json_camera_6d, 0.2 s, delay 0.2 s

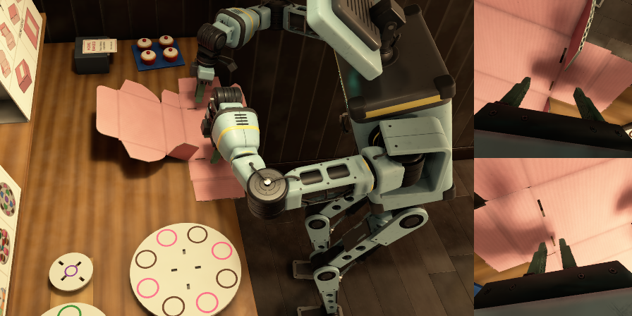R -126 -201 1700, -24 79 56, 13 60 -79, 25. L -77 -33 1547, -24 59 77, 24 81 -54, 85. Base. Camera 2092, 7 -66 -74
{"right": {"position": [-0.126, -0.201, 1.700], "rotation": [0.963, 0.113, 0.246, 0.131, 0.602, -0.788], "gripper": 0.025}, "left": {"position": [-0.077, -0.033, 1.547], "rotation": [0.942, -0.057, 0.330, 0.238, 0.807, -0.540], "gripper": 0.085}, "base": [0.000, 0.000, 0.000]}

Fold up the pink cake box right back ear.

{"right": {"position": [-0.168, -0.248, 1.723], "rotation": [0.985, 0.127, 0.117, 0.065, 0.359, -0.931], "gripper": 0.000}, "left": {"position": [-0.083, -0.009, 1.569], "rotation": [0.962, 0.010, 0.272, 0.174, 0.746, -0.643], "gripper": 0.089}, "base": [0.000, 0.000, 0.000]}
